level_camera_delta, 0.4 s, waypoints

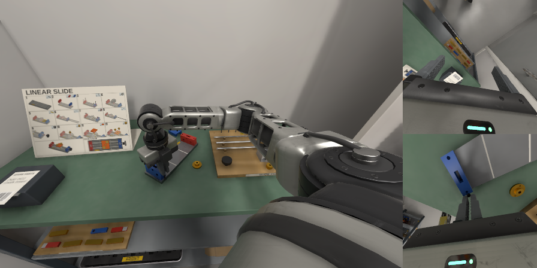R -131 381 308, 1 100 -1, 67 0 74, 6. L -451 143 13, 0 100 0, -73 0 -68, 110. Base. Head -43 36. Camera 445, 0 59 81, 100 0 0

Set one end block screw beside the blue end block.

R499500501502607500494 L500500501 B500500500
